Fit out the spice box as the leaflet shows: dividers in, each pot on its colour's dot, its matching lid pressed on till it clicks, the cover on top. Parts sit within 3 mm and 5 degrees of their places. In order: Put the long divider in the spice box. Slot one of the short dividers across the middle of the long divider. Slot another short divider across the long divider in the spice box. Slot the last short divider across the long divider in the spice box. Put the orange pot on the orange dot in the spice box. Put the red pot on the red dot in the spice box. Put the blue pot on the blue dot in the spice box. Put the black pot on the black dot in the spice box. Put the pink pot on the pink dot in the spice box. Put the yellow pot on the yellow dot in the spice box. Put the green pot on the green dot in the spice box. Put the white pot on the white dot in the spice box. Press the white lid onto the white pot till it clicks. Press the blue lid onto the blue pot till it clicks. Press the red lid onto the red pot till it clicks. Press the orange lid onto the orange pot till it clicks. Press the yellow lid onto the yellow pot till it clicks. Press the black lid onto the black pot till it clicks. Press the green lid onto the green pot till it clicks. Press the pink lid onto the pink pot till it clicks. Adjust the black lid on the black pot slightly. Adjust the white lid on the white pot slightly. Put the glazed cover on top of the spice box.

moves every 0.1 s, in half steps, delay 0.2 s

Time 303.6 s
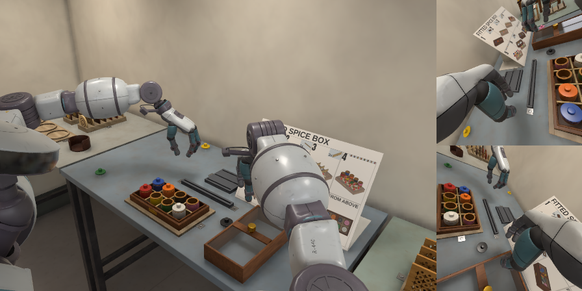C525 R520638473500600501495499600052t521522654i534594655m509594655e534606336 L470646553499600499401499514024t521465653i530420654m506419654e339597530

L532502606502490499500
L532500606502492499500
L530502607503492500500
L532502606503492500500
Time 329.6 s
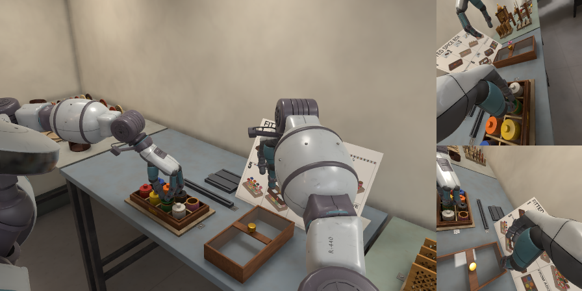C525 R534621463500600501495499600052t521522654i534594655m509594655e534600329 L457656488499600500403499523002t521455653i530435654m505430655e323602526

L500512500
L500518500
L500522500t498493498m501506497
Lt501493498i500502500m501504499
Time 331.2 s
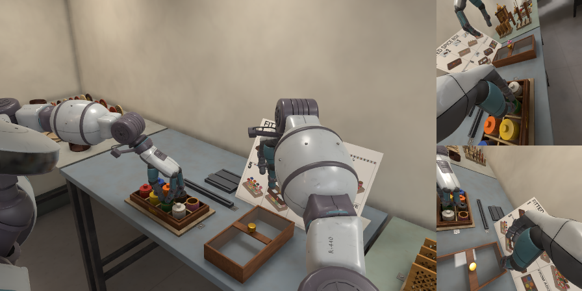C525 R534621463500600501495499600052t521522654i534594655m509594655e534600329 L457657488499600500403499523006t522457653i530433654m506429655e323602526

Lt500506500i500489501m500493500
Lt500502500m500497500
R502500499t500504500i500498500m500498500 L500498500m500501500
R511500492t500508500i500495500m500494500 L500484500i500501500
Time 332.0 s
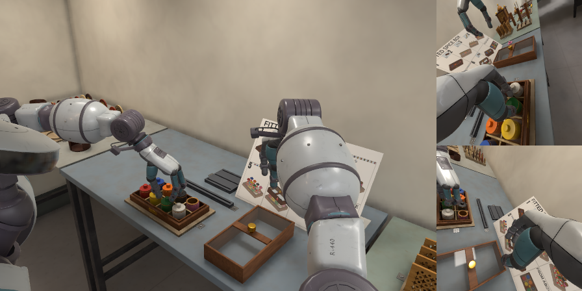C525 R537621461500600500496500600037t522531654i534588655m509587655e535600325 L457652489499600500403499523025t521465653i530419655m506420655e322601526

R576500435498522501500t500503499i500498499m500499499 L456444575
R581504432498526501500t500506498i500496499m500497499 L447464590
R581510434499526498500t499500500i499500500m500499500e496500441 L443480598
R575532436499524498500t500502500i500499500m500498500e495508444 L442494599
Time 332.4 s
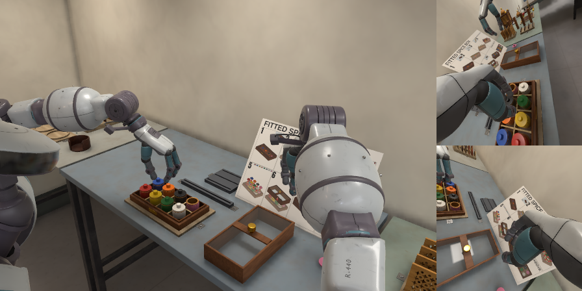C525 R552621448499600500509500600026t522535653i534582654m509581654e535600314 L451639500500600500403500523025t521465653i530420655m506420655e314605523

R568552444500524500500t500505499i500498500m500497499e495518446 L442498599
R554578455500524500500t500499500i501500500m500501500e496532455 L440504600
R540592467499524498500i500500501m500501501e496534461 L443506600
R526600478499524498500t500496501m500502501e497536472 L446506595
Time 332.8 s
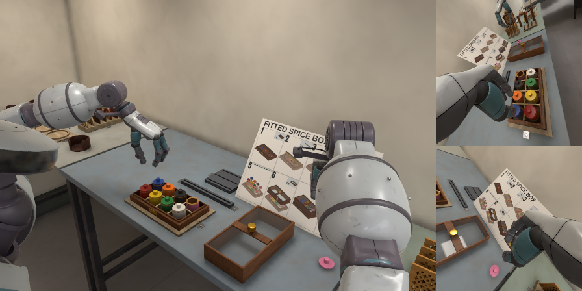C525 R567628436499600500526500597020t522539652i534580654m509578654e534604303 L439637520500600500403500523025t521465653i530420655m506420655e306613518

R519602486500524500500e496536475 L451508584
R511598492500520500500 L462512563e487508492
R505586494500514500500 L476514541
R500564497 L490510520
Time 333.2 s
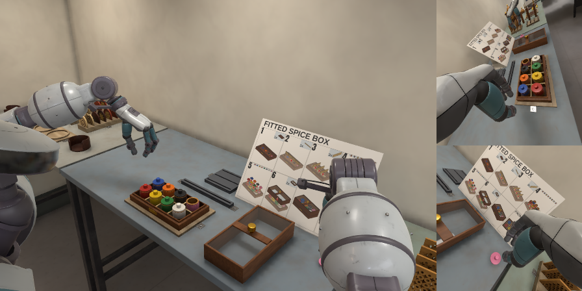C525 R572649432499600500542500591025t521535653i534581655m509580655e533611298 L428638538500600500403500523025t521465653i530420655m506420655e301618516

R502546499500504500500
R500524500
L500500500
hold
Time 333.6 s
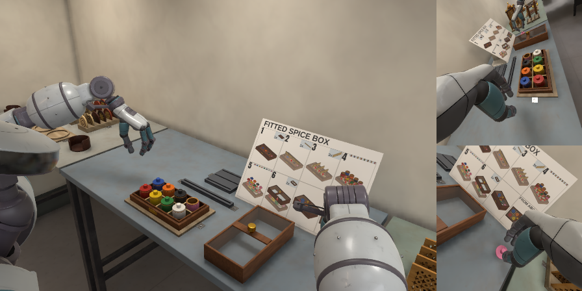C525 R573661431499600500547500589025t521535653i534581655m509580655e533616298 L426640542499600500403499523025t521465653i530420655m506420655e301618516

hold
R498512501t500502500i500497500m500498500
R500526503t500505500i500493500m500495500
R498532501t500505500m500495500
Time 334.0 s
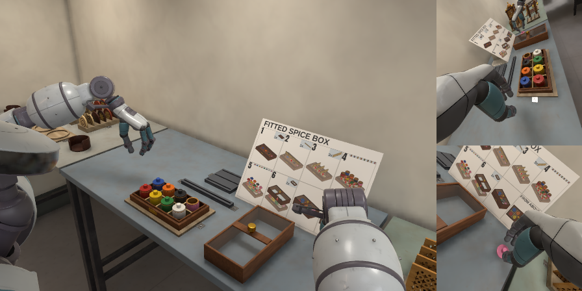C525 R572662432499600500547500589024t521536653i534580655m509580655e533616297 L426640542499600500403499523025t521465653i530420655m506420655e301617516

R500526500t500505500i500493499m500495500
R500514500500500497500t500504500i500493499m500495500
Rt500504500i500494500m500495500
Rt500504500i500495500m500494500
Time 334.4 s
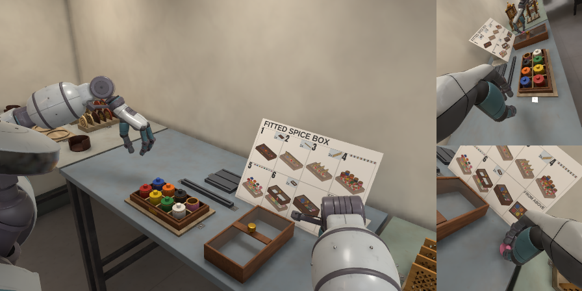C525 R572667432500600500547500589011t522541653i534571655m509574655e532619297 L426640542499600500403499523025t521465653i530420655m506420655e301617516

Rt500505500i500495500m500494500
Rt500502499i500498499m500499499
Rt500508497i499497498m499497497
Rt501513496i498495498m499495497
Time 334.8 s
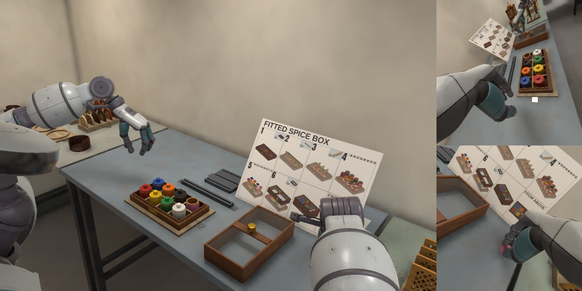C525 R572667432500600500547500589005t522543654i534567655m509570655e532619297 L426640542499600500403499523025t521465653i530420655m506420655e301617516

Rt501512496
R500498500i499494498
R500484500t501512496m500493497
R497462502i499493498e501478502
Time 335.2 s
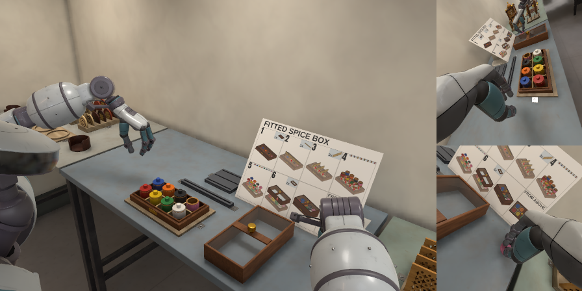C525 R572667432500600500546500589003t522545653i533567655m509570655e532619297 L426640542499600500403499523025t521465653i530420655m506420655e301617516

R488434507e503466508
R473418518t501512496e504460512
R450418533t501513496e505462524
R429428546e506464535
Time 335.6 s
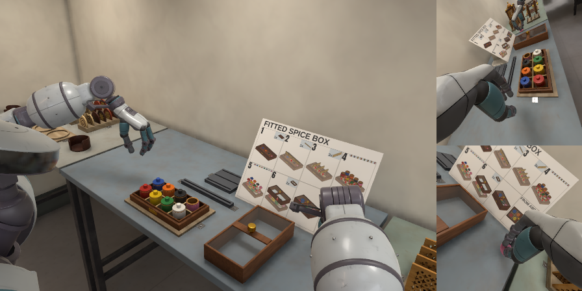C525 R570656433500600500546500589002t522545653i534565655m509570655e533613298 L426640542499600500403499523025t521465653i530420655m506420655e301617516

R412448556e507472542
R403468560e507480550
R401484564e506484555
R400494563e505488556
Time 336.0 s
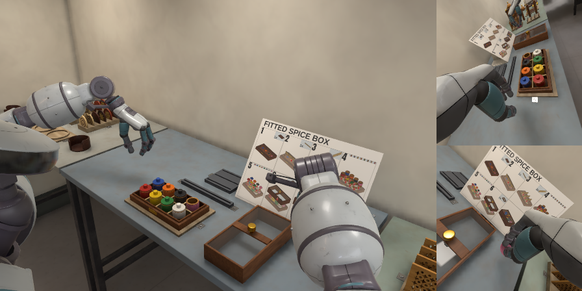C525 R553644443500600500547500588002t522546653i534565655m509570655e534607306 L426640542499600500403499523025t521465653i530420655m506420655e301617516

R398498564500498503500e504490562
R398500564e503492570
R399500566e501492574
R399500566e498492577
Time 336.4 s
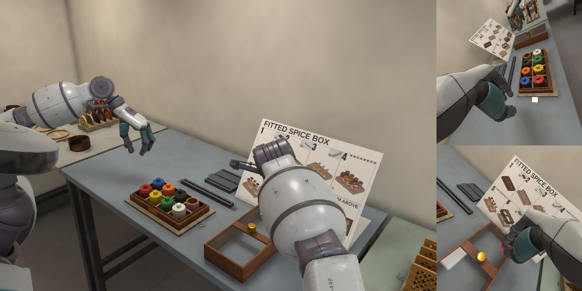C525 R532644456500600500546500589002t522546653i534565655m509570655e535605319 L426640542499600500403499523025t521465653i530420655m506420655e301618516

R398498564e494490579
R397500562e490490587
R398502564e487490590
R399502566e484492592
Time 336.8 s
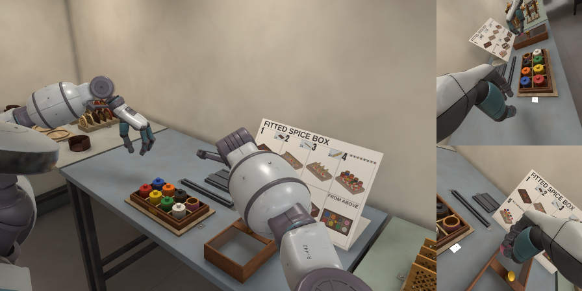C525 R512643469500600500546501589002t522546653i534565655m509570655e534603336 L426640542499600500403499523025t521465653i530420655m506420655e301617516

R398502564e480490593
R400504563e477492590
R406506558e473494588
R415512554e473500580
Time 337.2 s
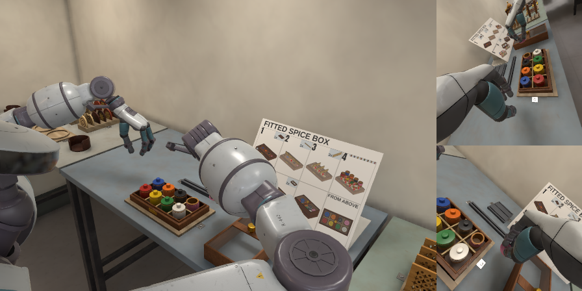C525 R491644482500600499546501589002t522546653i534565655m509570655e530601354 L426640542499600500403499523025t521465653i530420655m506420655e301617516

R436516541
R459518526
R483512510
hold
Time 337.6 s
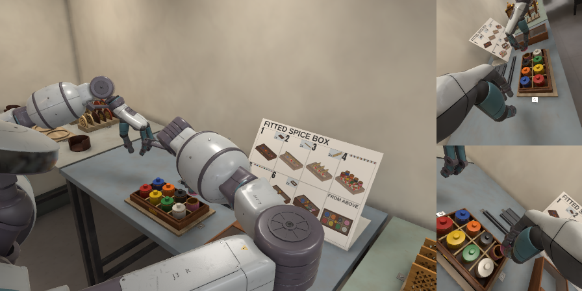C525 R477647491500600499546501589002t522546653i534565655m509570655e525602368 L426640542499600500403499523025t521465653i530420655m506420655e301617516

R500500500
hold
R500502500t501511497
R502514499t501510497i498496498m499494497
R503524498t501509498
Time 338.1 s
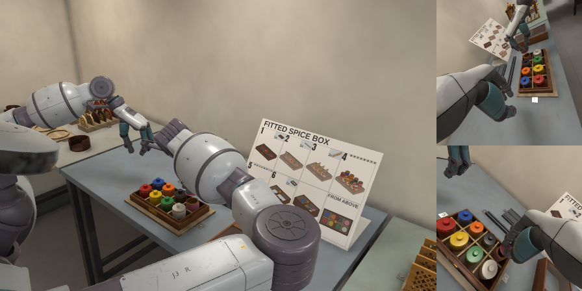C525 R477648491500600500546501589002t522546653i534565655m509570655e525602368 L426640542499600500403499523025t521465653i530420655m506420655e301617516

R503528498t501508498m500495498
R502524499t501507498i499496498
R500518500m500496498
R500514500i499497499
